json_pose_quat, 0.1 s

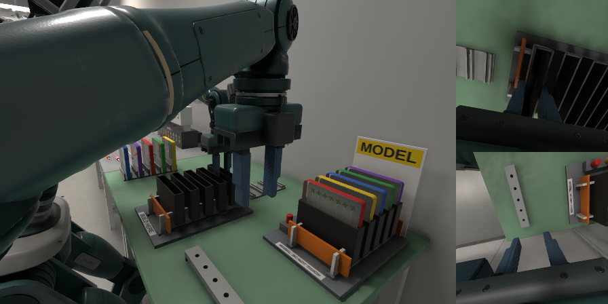R 251 -427 213, 0 0 -100, 100 1 0, 40. L 388 -115 104, 0 0 -100, -100 -1 0, 24. Base. Camera 54 -651 358, 53 80 -28, 84 -55 1
{"right": {"position": [0.251, -0.427, 0.213], "rotation": [0.003, 0.705, 0.709, 0.000], "gripper": 0.040}, "left": {"position": [0.388, -0.115, 0.104], "rotation": [0.002, 0.711, -0.703, -0.001], "gripper": 0.024}, "base": [0.000, 0.000, 0.000]}

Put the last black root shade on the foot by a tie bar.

{"left": {"position": [0.388, -0.115, 0.101], "gripper": 0.000}}
